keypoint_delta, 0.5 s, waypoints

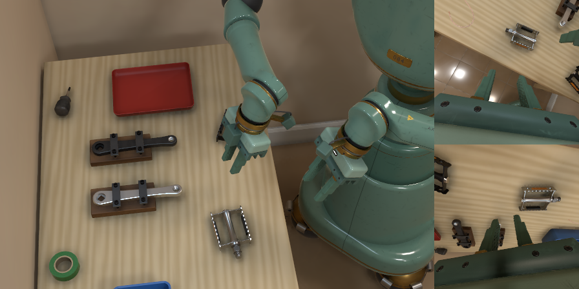R 1 1289 873, -31 94 -14, 45 2 -89, 27. L 171 1256 788, -46 87 -18, -37 0 93, 42. Camera 2216, -2 81 58, 100 2 0

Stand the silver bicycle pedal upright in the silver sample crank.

R479520499506495429546494468 L500500500
